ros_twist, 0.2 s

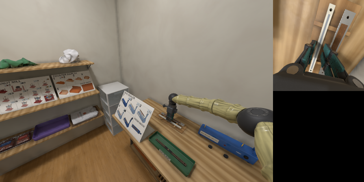R 897 106 54, 0 -1 -100, 95 -32 0, 27. Camera 130 45 688, 78 45 -43, 50 -87 0

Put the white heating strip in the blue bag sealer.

twist: {linear: {x: -0.001, y: 0.003, z: -0.053}, angular: {x: 0.00, y: 0.00, z: 0.00}}
gripper: {position: 0.027}
